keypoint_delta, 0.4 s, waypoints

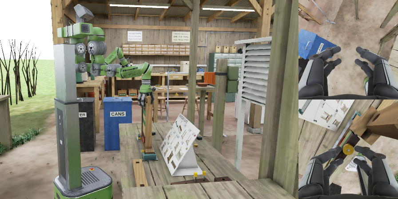R -20 334 1614, 0 100 0, -71 0 -70, 32, tips 18 -24 147, 18 24 147, -18 21 146, -18 -21 146. L -229 156 2643, 37 82 44, 48 23 -85, 37, tips 18 27 147, 18 -26 146, -18 -26 146, -18 26 146. Base. Camera 1364, 0 18 98, 100 -1 0

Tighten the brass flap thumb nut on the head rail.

R499500499491501499507500503t500505500i500495500m500498501r500502501 L500500500497499504502501496t500499500i500501500m500501500r500500500 B500500500
